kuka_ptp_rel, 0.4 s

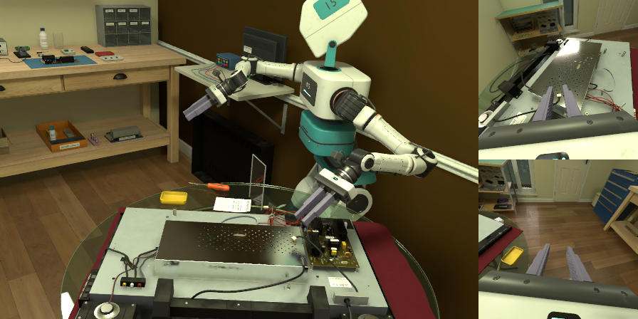R joints 92 25 -89 102 -141 73 76, 637 -37 268, 81 12 -58, 14 -99 -1, 44. L joints 121 141 -109 121 -116 48 7, 325 647 190, 75 33 -57, 40 -92 0, 24. Torso joints 297. Base. Camera 719 1734 888, -16 -90 -42, -99 14 6

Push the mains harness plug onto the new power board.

R: PTP_REL {A1 -0.14, A2 0.00, A3 -0.09, A4 0.01, A5 -0.19, A6 -0.07, A7 0.10}
L: PTP_REL {A1 -3.19, A2 -0.39, A3 -3.69, A4 -1.63, A5 -1.61, A6 -6.48, A7 1.23}
SET_torso({t1 1.4})
